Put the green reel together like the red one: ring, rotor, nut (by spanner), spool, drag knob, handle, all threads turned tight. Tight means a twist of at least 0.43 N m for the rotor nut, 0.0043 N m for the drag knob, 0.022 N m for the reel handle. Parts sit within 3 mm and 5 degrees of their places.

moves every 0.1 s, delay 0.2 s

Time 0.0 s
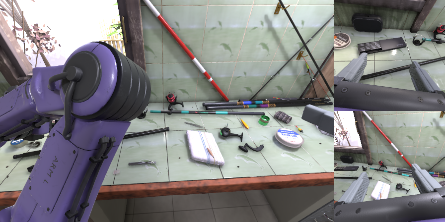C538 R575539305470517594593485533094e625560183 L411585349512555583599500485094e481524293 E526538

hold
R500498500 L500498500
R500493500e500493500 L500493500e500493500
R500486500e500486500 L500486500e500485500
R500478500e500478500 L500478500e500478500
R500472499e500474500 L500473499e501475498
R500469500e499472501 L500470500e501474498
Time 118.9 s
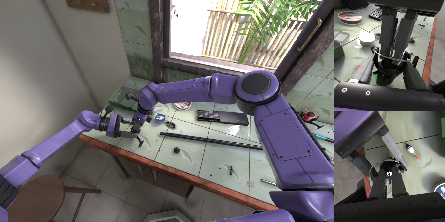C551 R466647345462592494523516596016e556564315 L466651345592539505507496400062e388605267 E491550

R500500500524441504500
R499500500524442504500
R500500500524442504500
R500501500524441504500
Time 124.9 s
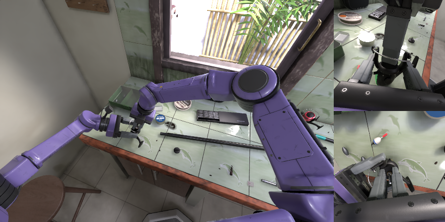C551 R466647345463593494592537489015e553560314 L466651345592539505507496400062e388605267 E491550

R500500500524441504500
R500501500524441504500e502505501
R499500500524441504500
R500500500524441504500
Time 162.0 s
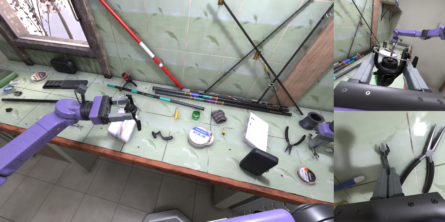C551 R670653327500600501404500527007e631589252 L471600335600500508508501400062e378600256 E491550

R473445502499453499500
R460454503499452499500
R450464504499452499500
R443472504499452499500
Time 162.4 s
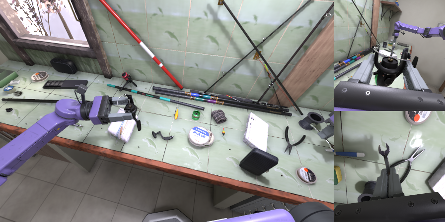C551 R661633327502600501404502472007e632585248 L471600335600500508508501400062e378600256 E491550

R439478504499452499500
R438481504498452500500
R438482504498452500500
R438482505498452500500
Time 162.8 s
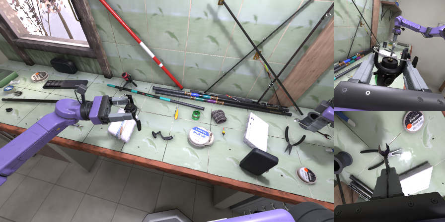C551 R643625329503600501432503427007e632585246 L471600335600500508508501400062e378600256 E491550

R437482505499452499500
R438481504499452499500
R438481504498452499500
R438481504498452500500
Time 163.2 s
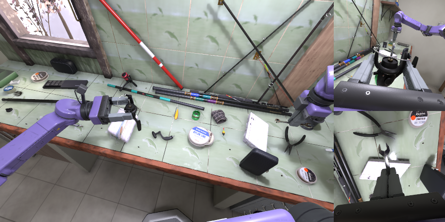C551 R621618331504600501485502401007e633581249 L471600335600500508508501400062e378600256 E491550

R438481505498452500500
R438481505498452499500
R438481504498452499500
R438481504498452499500
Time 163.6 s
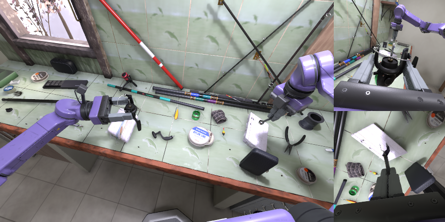C551 R598611333505600501544499410007e632575257 L471600335600500508508501400062e378600256 E491550

R438481504498453499500
R438481505497453499500
R438481505497452499500
R438481505497452499500
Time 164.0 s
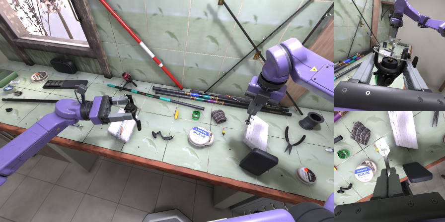C551 R576605335506600502587495450007e628564269 L471600335600500508508501400062e378600256 E491550

R438481505497452499500
R438481505497453499500
R438481505497453499500
R438481505497453499500e457478531
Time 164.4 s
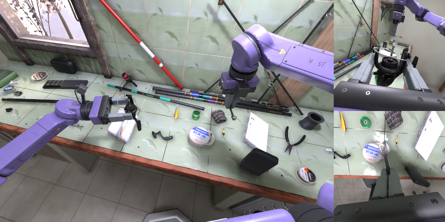C551 R554598337508600502599492509007e617552283 L471600335600500508508501400062e378600256 E491550

R438481505497452499500
R438481505497452499500
R438481505496452499500
R438481504496452499500
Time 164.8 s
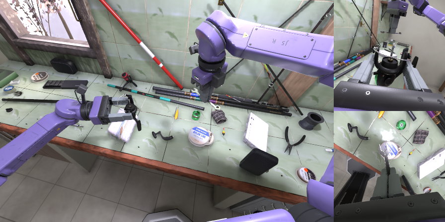C551 R528590339509600502572492569007e597541297 L471600335600500508508501400062e378600256 E491550

R438481504496453499500
R439483504497453499500
R441487503497455499500
R447493500497461499500
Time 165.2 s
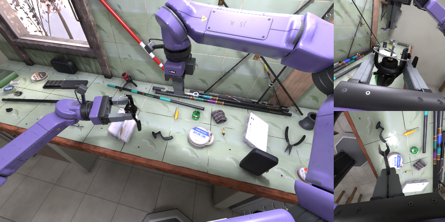C551 R509585340510600502527496596007e582536302 L471600335600500508508501400062e378600256 E491550

R456498498498470499500
R466503497499482500500
R476504497
R486504498
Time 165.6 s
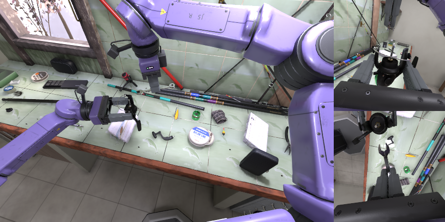C551 R490583340510599503482499598007e563533304 L471600335600500508508501400062e379600256 E491550

R495503499
R499507500
R501513500
R501519500
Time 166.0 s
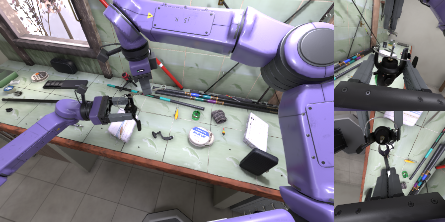C551 R485584339510599503478499598007e557534304 L471600335600500508508501400062e378600256 E491550

R500521500
R500521500
R500519500
R501513500
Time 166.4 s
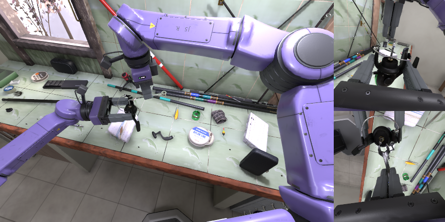C551 R485590339509600503478499598007e558537306 L470600335600501508508501400062e378600255 E491550

R501508500
hold
R500500499
hold
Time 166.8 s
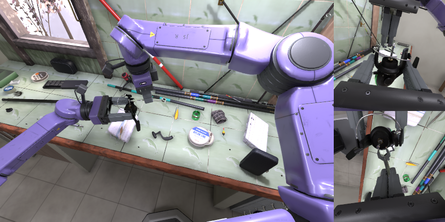C551 R485595339510599503478499598007e558539307 L471600335600500508508501400062e378600256 E491550

R503499500
R515499504
R531498507
R547498511500501501500
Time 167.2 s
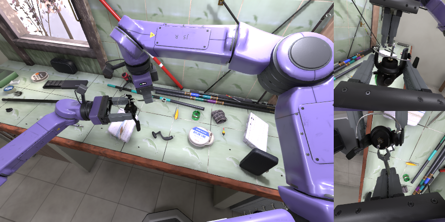C551 R486594339510599503478499598007e558539307 L471600335600500508508501400062e378600256 E491550

R557499511499502501500
R562505508499503501500
R561511502499504501500
R556521493500504501500
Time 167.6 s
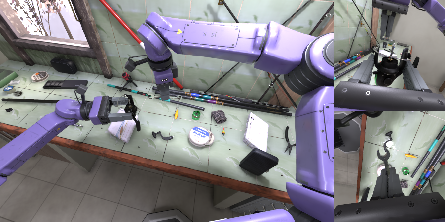C551 R502594343508600503480499598007e571539306 L471600335600500508508501400062e378600256 E491550

R551530484500504501500
R544538476499503501500
R538542471499503502500
R534543469499503502500
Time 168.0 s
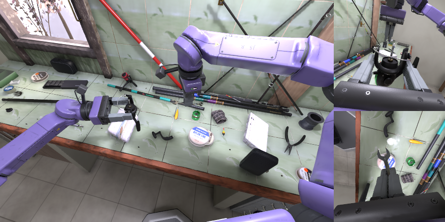C551 R523603340507600503484498599007e591542301 L471600335600500508508501400062e378600256 E491550

R533544468499504502500
R533544468499504501500
R533544469499504501500e535530475
R532545470499503502500
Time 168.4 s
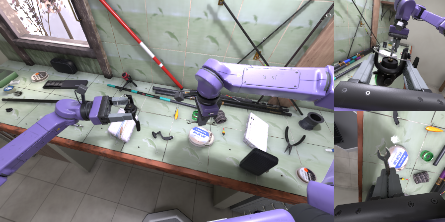C551 R535619329504600501489499599007e607551294 L471600335600500508508501400062e378600256 E491550

R530547472499503502500
R524550475500503502500
R518551480500503501500
R511545484500503501500
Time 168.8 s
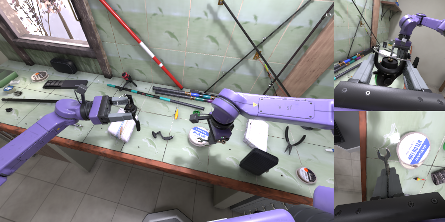C551 R547635318501600500493500600007e619562284 L471600335600500508508501400062e378600256 E491550

R507537489
R503529493
R501523496
R500516499
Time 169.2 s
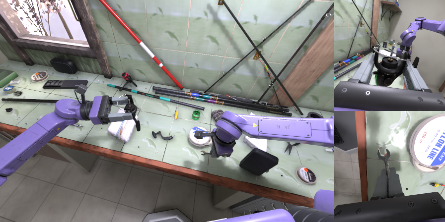C551 R551652313500600500496500600007e623569280 L471600335600500508508501400062e378600256 E491550

R500511500
R500509500
R500508500
R500509500
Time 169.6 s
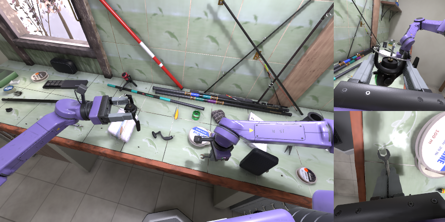C551 R551658312500600500496500600007e622570282 L471600335600500508508501400062e378600256 E491550

R501511500
R501512500
R502512500
hold
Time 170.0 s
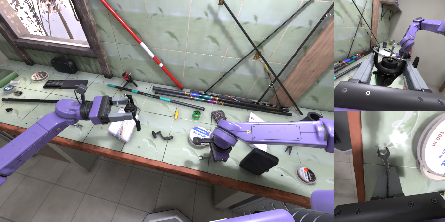C551 R551660313502600501496499600007e622571284 L471600335600500508508501400062e379600256 E491550

hold
hold
hold
R501500500500500500500
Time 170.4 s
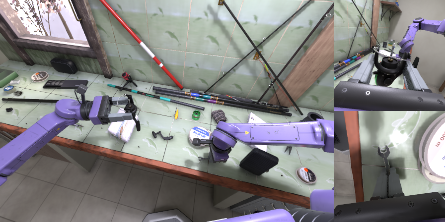C551 R551662313502600501496499600007e621571284 L471600335600500508508501400062e379600256 E491550

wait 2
R500500500
hold
R500500500500500500510
hold
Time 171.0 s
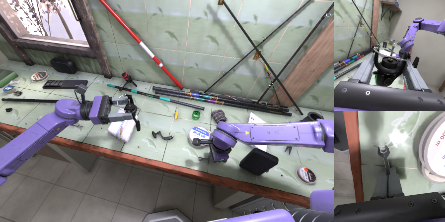C551 R551662312502600501496499600007e621571284 L471600335600500508508501400062e378600256 E491550

R500500500
hold
hold
hold
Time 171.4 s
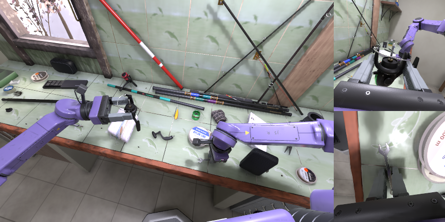C551 R551662312502600501496499600017e621571284 L471600335600500508508501400062e378600256 E491550

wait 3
R500503499500500501500
R500505499499500502500
R500506499
R500504500
R500500500
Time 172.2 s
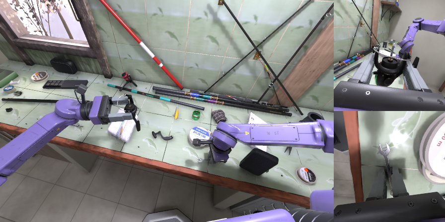C551 R551663312501600500496500600017e621571284 L471600335600500508508501400062e378600256 E491550

hold
hold
hold
hold
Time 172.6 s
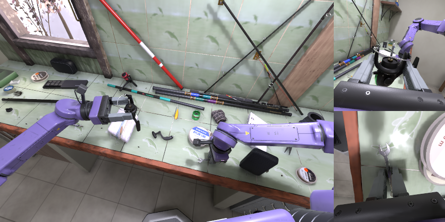C551 R551663312500600500496500600016e621572284 L471600335600500508508501400062e378600256 E491550

hold
hold
hold
R500500500500500500483
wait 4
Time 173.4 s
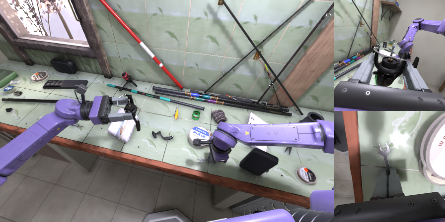C551 R551663312500600500496500600007e621572284 L471600335600500508508501400062e378600256 E491550

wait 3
R500485500
R500469501
R496453505501499499500
R492447509500498498500
R484444513500497498500
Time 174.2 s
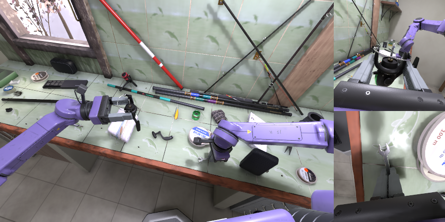C551 R551659312500600500496500600007e622570282 L471600335600500508508501400062e378600255 E491550

R478446516500497498500
R471449518500496498500
R466453520501496498500
R462456521501497498500
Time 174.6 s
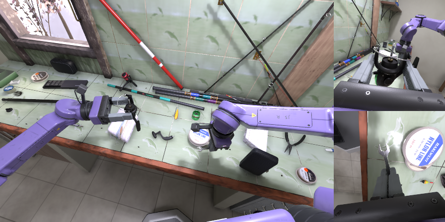C551 R546639317502600501493499600007e620563284 L471600335600500508508501400062e378600256 E491550

R460458522501497498500
R460459522500497499500e462477524
R460459522500496499500e462480521
R460459522501497499500
